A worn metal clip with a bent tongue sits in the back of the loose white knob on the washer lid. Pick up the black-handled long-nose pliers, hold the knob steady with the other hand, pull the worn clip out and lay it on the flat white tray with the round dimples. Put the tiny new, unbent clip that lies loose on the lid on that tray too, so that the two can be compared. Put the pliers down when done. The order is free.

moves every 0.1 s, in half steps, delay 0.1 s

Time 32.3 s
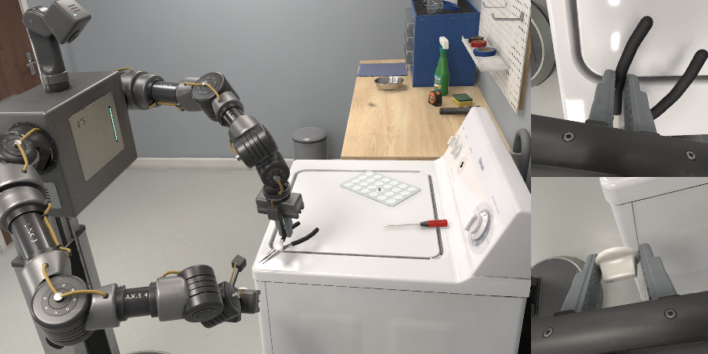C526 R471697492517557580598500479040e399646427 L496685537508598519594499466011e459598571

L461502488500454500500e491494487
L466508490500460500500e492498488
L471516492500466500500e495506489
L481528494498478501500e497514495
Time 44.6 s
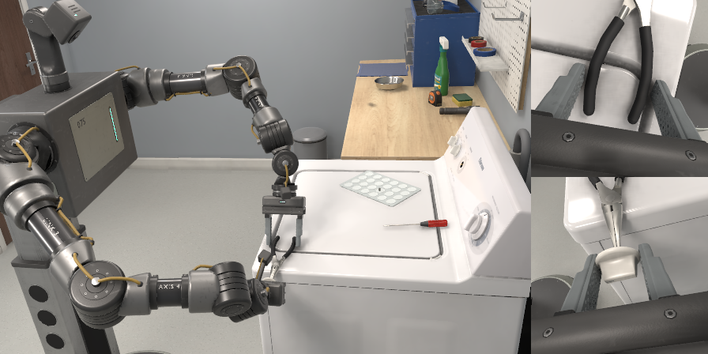C526 R486697500520551584597500477040e411647437 L495694538490590457402499521069e475598616

L500500500500500500460
L500500500500500500460
L500500500500500500460
L500500500500500500460
L500500500500500500490
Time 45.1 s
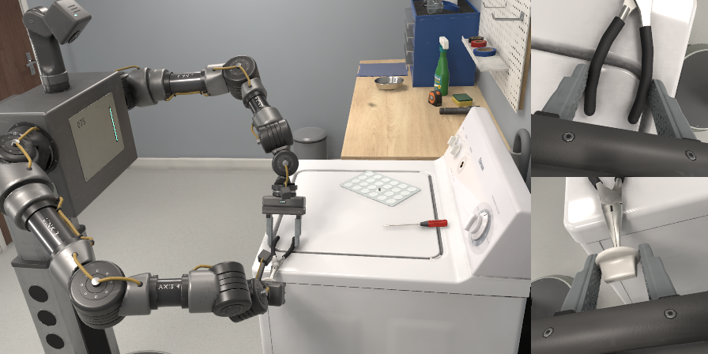C526 R486697500520551584597500477040e411647437 L495694538490590457402499521062e475598616

L500500500500500500490
L500500500500500500490
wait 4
R500496500 L500496500
R500494500 L500494500
L499494503
L501498506
L501498511
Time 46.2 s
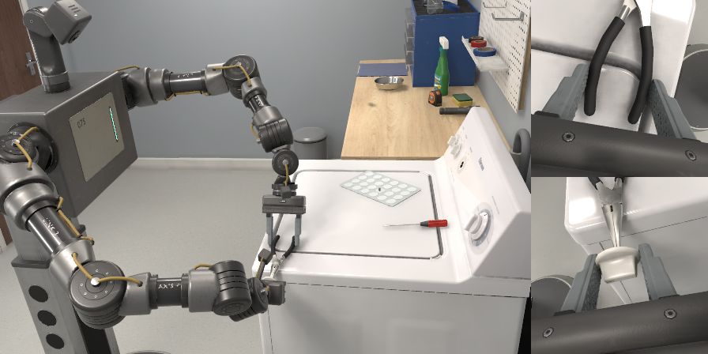C526 R486697500520551584597500477040e411646437 L495694539490590457402500521062e475598617

L502498513
L503500514
L504500516
L504500518502500499500
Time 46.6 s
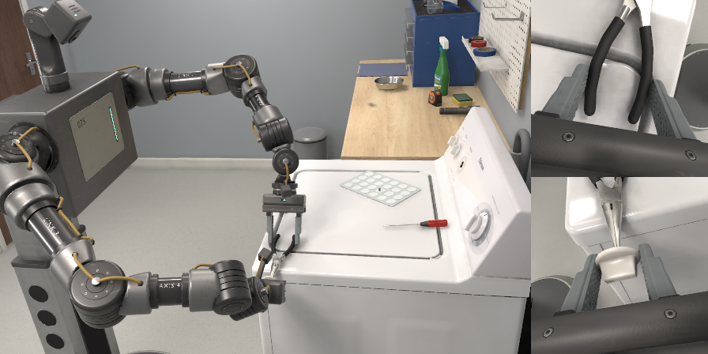C526 R486697501520550584597500477040e411646437 L496694540490590457402500521062e476598618

L505498520
L504498516
L502498513
L501498511
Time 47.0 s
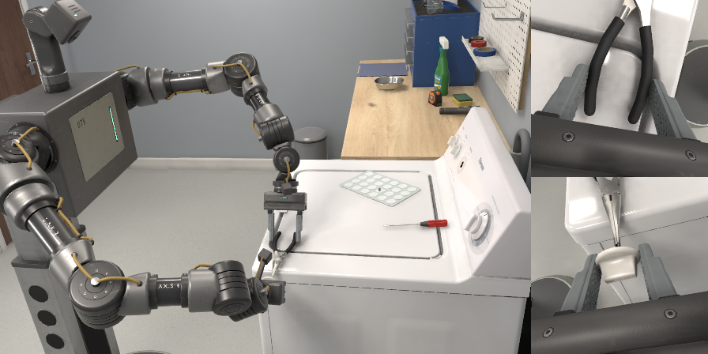C526 R486697500520551584597500477040e411646437 L497694544490590458402500521062e476597620

L501496506
hold
hold
L500498500
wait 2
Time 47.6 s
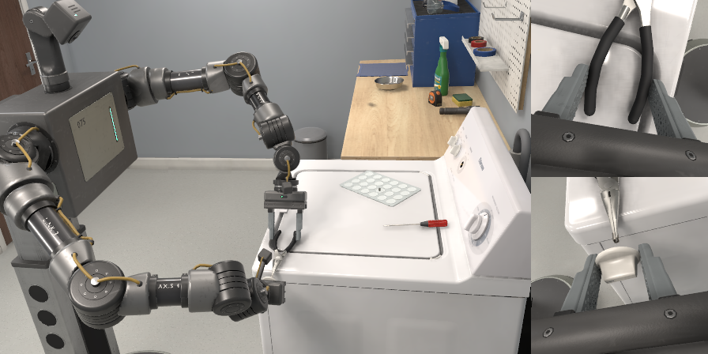C526 R486697500520551584597500477040e411646437 L497694544490590458402500521062e476597621

L501482502
L501466502498498501500
L504448507498484501500
L505448515498470501500
L512462525500452500500
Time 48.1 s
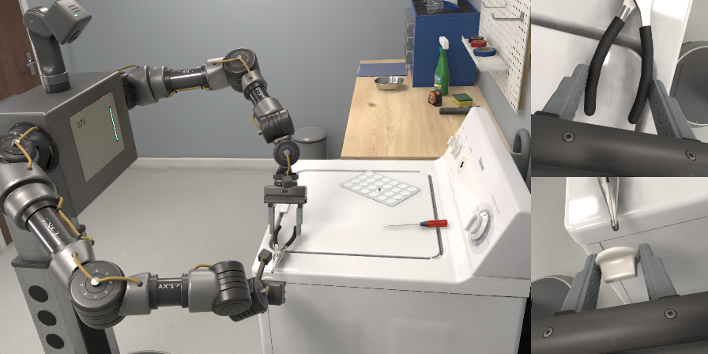C526 R486697500520550584597500477040e411646437 L497687545493590457401500515062e475592625

L516484532500442500500
L517498534498434501500
L518500536498434501500
L518500536498434501500
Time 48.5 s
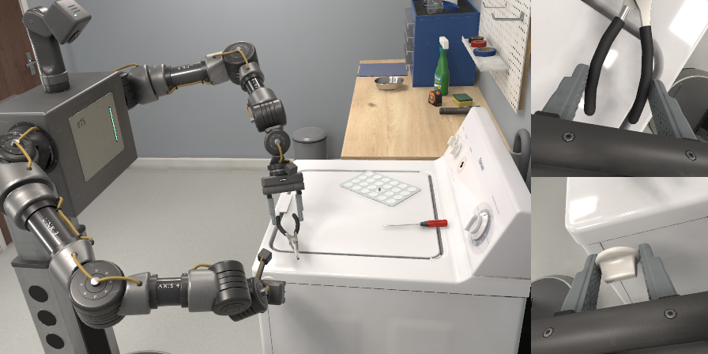C526 R486697500520551584597500477040e411646437 L501684551510590457403499476062e475592634

L518500536500432500500e498496514
L515500535500432500500
L515500535500432500500
L515500535500434500500
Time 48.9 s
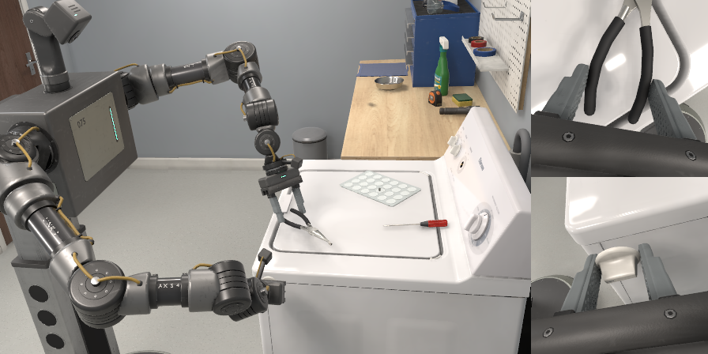C526 R486697500520551584597500477040e411646437 L504684558528590466424499435062e475592635

L513500536500434500500
L513500536500434500500
L511500537500432500500e502494463
L511500537500432500500
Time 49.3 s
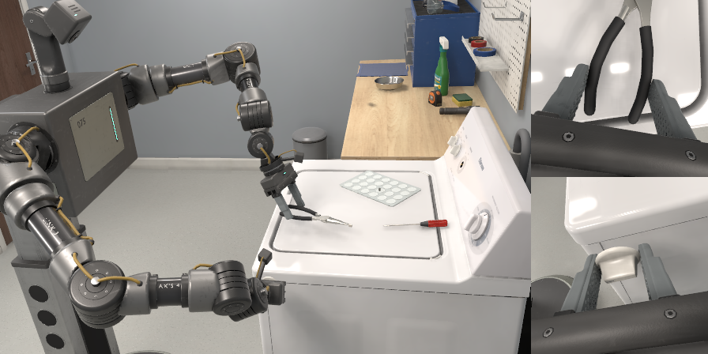C526 R486697500520551584597500477040e411646437 L507684565540590481460499409062e475592631

L511500535500434500500
L510508533500440500500
L508516530499448498500
L503534521499464498500
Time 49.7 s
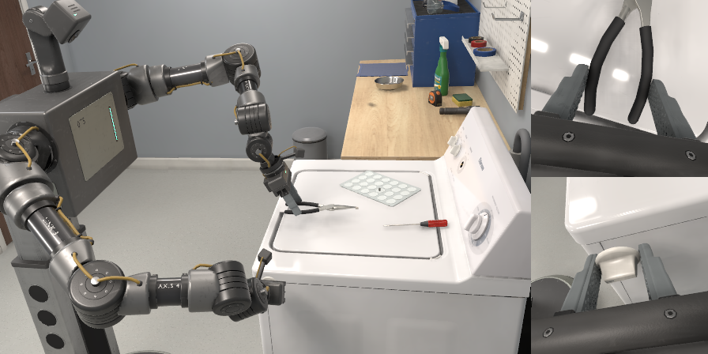C526 R486697500520551584597500477040e411646437 L509686572543590500501499400062e475593624

L502544513500478500500
L499544507
L501530502500498500507
L500516500
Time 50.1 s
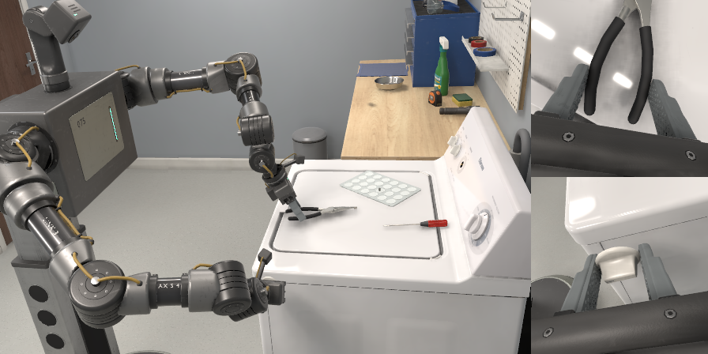C526 R486697500520551584597500477040e411646437 L509693574543590506515499401062e476599622

L499506498501500497514
hold
hold
hold
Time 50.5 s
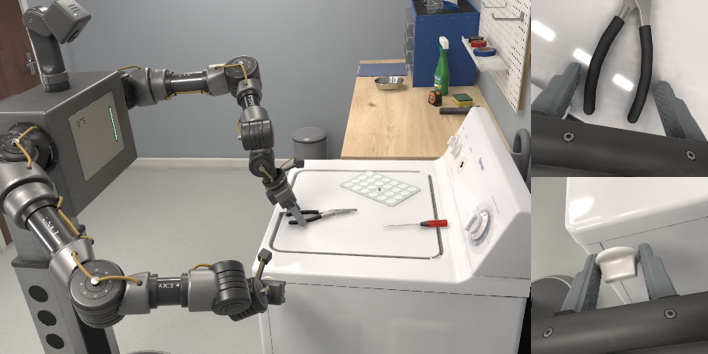C526 R486697500520551584597500477040e411646437 L509695574544590506515499401076e476600621

hold
hold
L501482502
L507466501500500500460
L533454504500500500460
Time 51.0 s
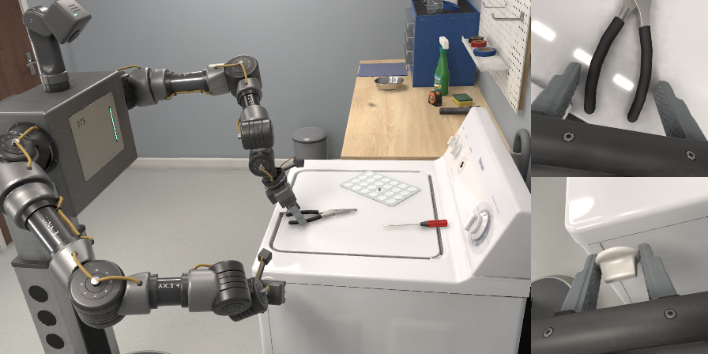C526 R486697500520551584597500477040e411646437 L510692574544590506515499401074e476598622

L563460509500500500460e498472505
L596476513501502497466e498484501
L617494516
L619504515501502497500
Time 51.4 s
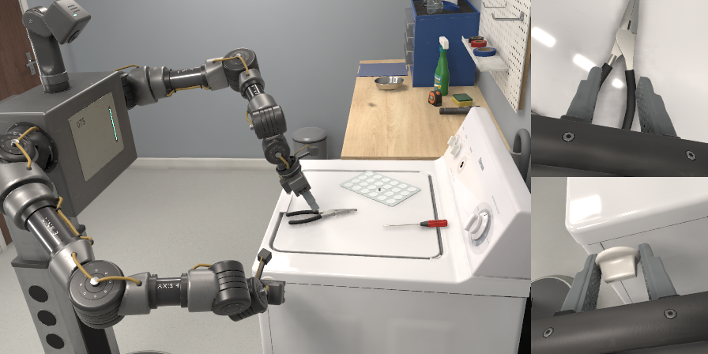C526 R486696500520551584597500477040e411646437 L526687576545589506514500401036e476595622

L610506515501502497500
L593504512
L574502510501502497500
L553502507501502497500
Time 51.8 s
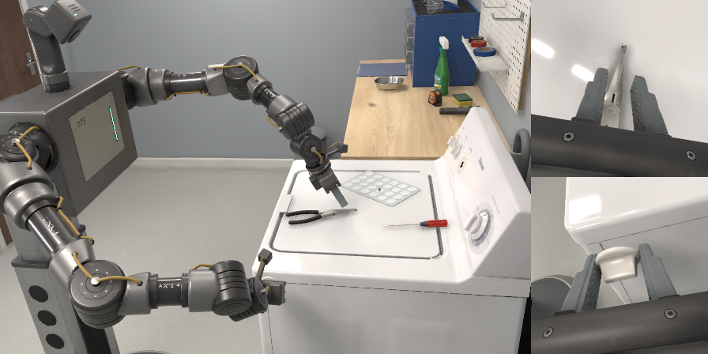C526 R486697500520551584597500477040e411646437 L545688579546589506513500401026e475600616

L535502503
L519502502
L507500501499500498500
hold
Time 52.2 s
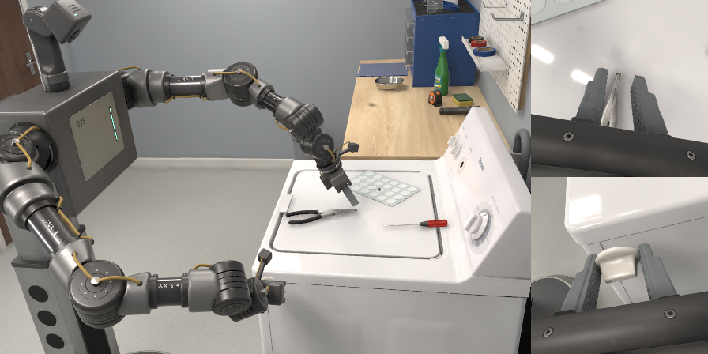C526 R486697500520551584597500477040e411646437 L550688579546588506513500401026e475602613

hold
hold
L507506501500500500494
L513516500
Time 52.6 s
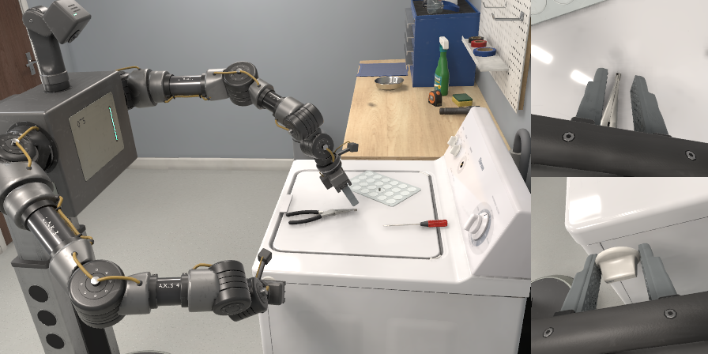C526 R486697500520551584597500477040e411646437 L550688580547588506513500401026e475602613

L516526501
L516530501
L510524502
L503518501
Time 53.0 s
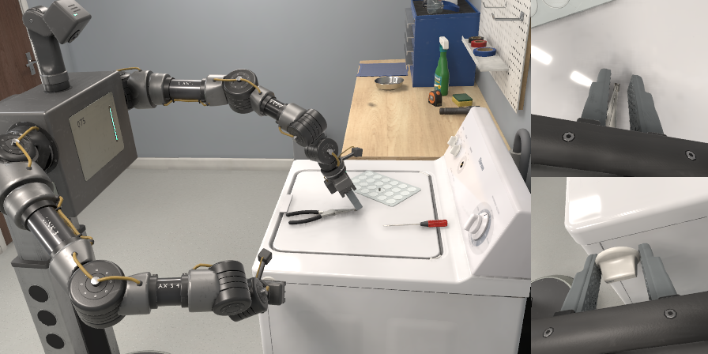C526 R486697500520551584597500477040e411646437 L553693580546588506513500401020e474608609

L500510500
hold
L500500500
L500498500500500500480
hold
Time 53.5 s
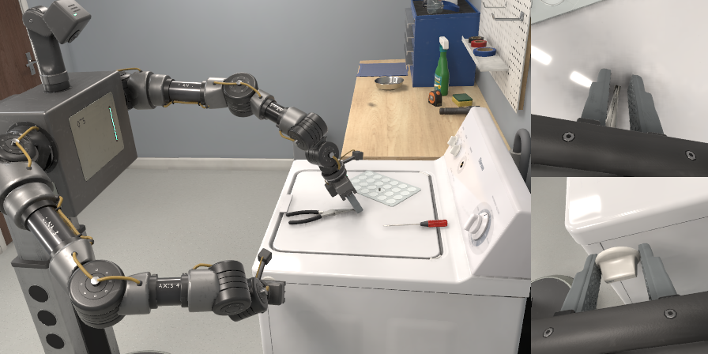C526 R486697500520551584597500477040e411646437 L553695580546588506513500401020e474609609

hold
hold
hold
hold
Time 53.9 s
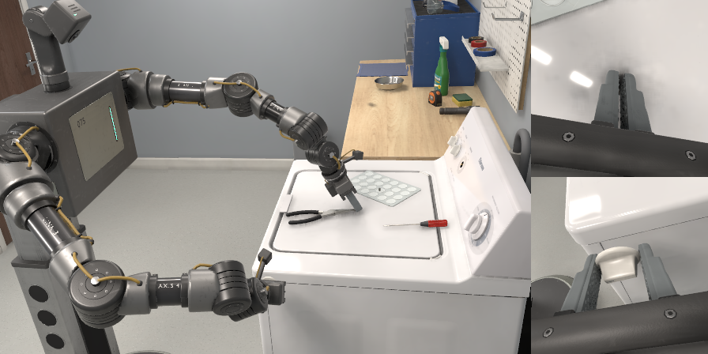C526 R486697500520551584597500477040e411646437 L553694580546588506513500401004e474609609

L515496504
L529486505
L532458506
L526434516501502497500
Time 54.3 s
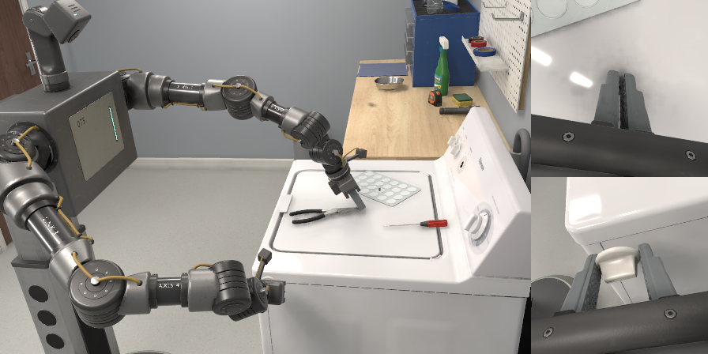C526 R486697500520551584597500477040e411646437 L557692581546589506513500401004e473610605

L529434550502508490500
L534452590501514484500
L540476616499520480500
L542492620498522479500
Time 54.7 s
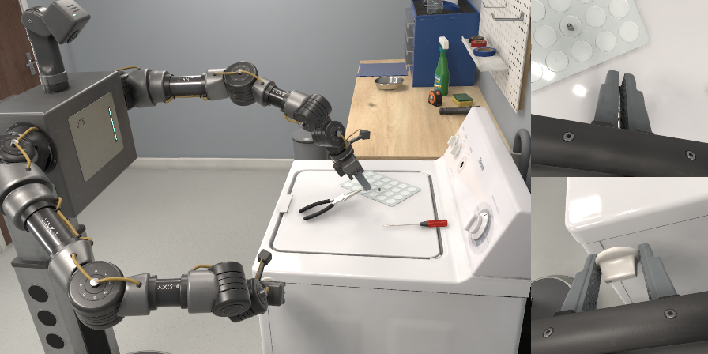C526 R486697500520550584597500477040e411646437 L563682594554584503505500400004e476601622

L538512608499520480500e497520624
L529528586500516482500e491538594
L518544554501510488500e493550553
L511550526501506493500e496542515
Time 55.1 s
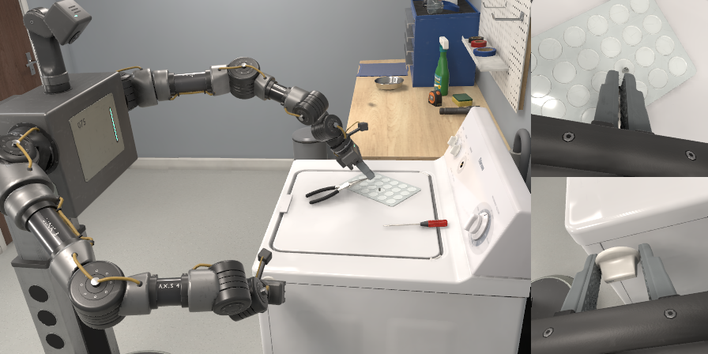C526 R486696500520551584597500477040e411646437 L569686612563577496494500400004e475606641

L504550507
L500536500499500498513
L499518498500500500500
hold
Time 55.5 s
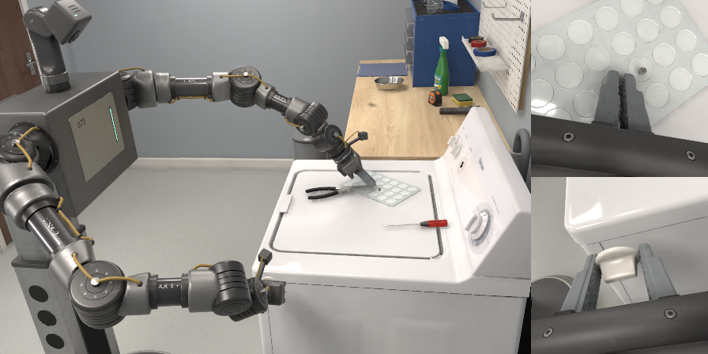C526 R486697500520551584597500477040e411646437 L570693613564577495493500400011e474612640

hold
hold
hold
R500482500506498495500 L496482500
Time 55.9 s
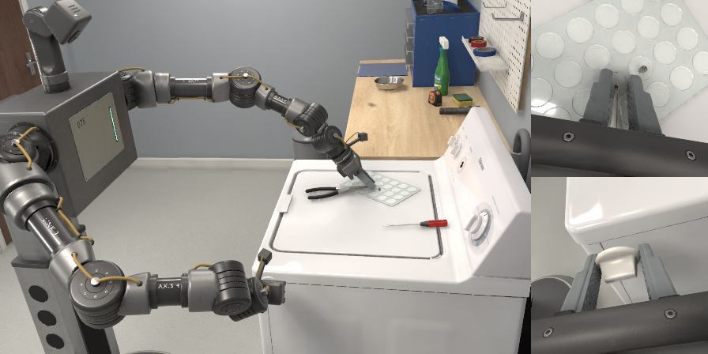C526 R486697500520551584597500477040e411646437 L570694613564577495493500400017e474612640

R500460500514498488500 L488464499500500500540
R497432504523500480500 L474442493497500499500
R491414513530500474500 L457432481493502499500
R480400537538500468500 L435430463487504500500
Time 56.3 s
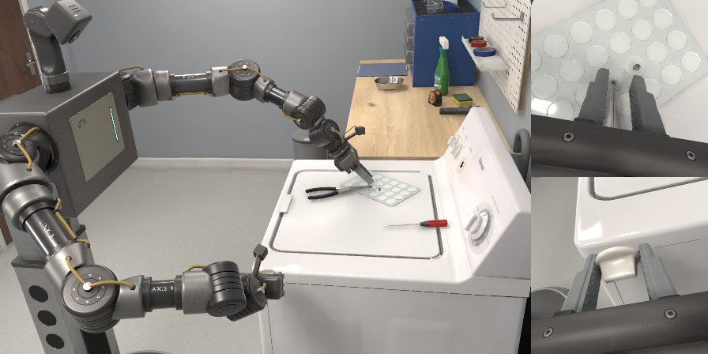C526 R485683502525534591597490477040e406648434 L564683610564576493492497400044e474604647

R469398560541498466500e443558502 L414440444480506501500
R460414578536498469500e445568516 L401456431476506501500
R459434579530500474500 L396470424474506502500
R464452571522500482500 L394478421474508502500
